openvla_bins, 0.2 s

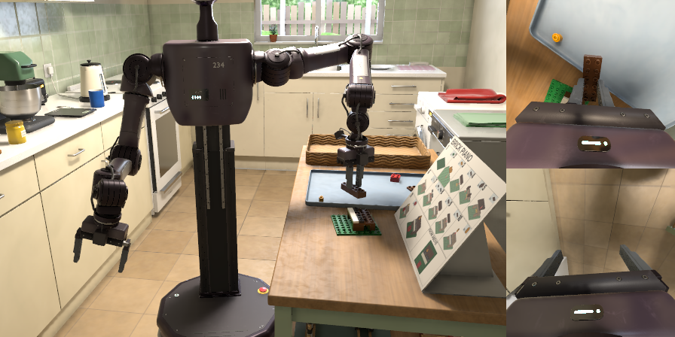R -414 252 1249, -25 92 31, 97 24 7, 110. L 325 49 1496, 1 95 33, 92 -14 37, 24. Base. Camera 623, -2 -95 -33

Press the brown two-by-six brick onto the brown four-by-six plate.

128 128 128 128 128 128 255 132 142 85 128 161 140 1 128 128 128
